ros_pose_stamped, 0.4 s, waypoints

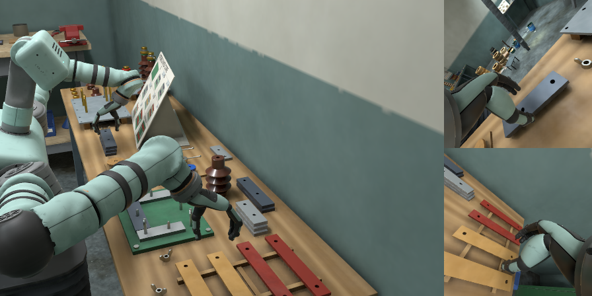R 450 -385 952, -1 0 -100, 97 -26 -1, 53, tips 13 7 105, 18 72 105, 3 72 105. L 381 533 861, -1 0 -100, 100 -4 -1, 54, tips 13 -6 105, 17 -73 105, 3 -73 106. Base. Camera 169 -1143 1493, 34 85 -40, 93 -37 -2
right_pose: {position: {x: 0.4502, y: -0.3850, z: 0.9516}, orientation: {x: -0.794, y: -0.608, z: 0.002, w: 0.002}}
right_gripper: {position: 0.0529}
right_thumb: {thumb_x: 0.0128, thumb_y: 0.0068, thumb_z: 0.1048}
right_index: {index_x: 0.0178, index_y: 0.0725, index_z: 0.1051}
right_middle: {middle_x: 0.0035, middle_y: 0.0721, middle_z: 0.1051}
left_pose: {position: {x: 0.3806, y: 0.5335, z: 0.8609}, orientation: {x: -0.722, y: -0.692, z: 0.002, w: 0.005}}
left_gripper: {position: 0.0538}
left_thumb: {thumb_x: 0.0128, thumb_y: -0.0063, thumb_z: 0.1046}
left_index: {index_x: 0.0174, index_y: -0.0727, index_z: 0.1053}
left_middle: {middle_x: 0.0034, middle_y: -0.0726, middle_z: 0.1057}
base: {forward: 0.0000, left: 0.0000, turn_left: 0.000}

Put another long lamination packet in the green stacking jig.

right_pose: {position: {x: 0.4503, y: -0.3846, z: 0.9518}, orientation: {x: -0.794, y: -0.608, z: 0.002, w: 0.002}}
right_gripper: {position: 0.0531}
right_thumb: {thumb_x: 0.0129, thumb_y: 0.0058, thumb_z: 0.1048}
right_index: {index_x: 0.0177, index_y: 0.0727, index_z: 0.1054}
right_middle: {middle_x: 0.0035, middle_y: 0.0720, middle_z: 0.1051}
left_pose: {position: {x: 0.3781, y: 0.5330, z: 0.8325}, orientation: {x: -0.722, y: -0.692, z: 0.006, w: 0.008}}
left_gripper: {position: 0.0468}
left_thumb: {thumb_x: 0.0128, thumb_y: -0.0139, thumb_z: 0.1041}
left_index: {index_x: 0.0174, index_y: -0.0670, index_z: 0.1053}
left_middle: {middle_x: 0.0034, middle_y: -0.0700, middle_z: 0.1047}
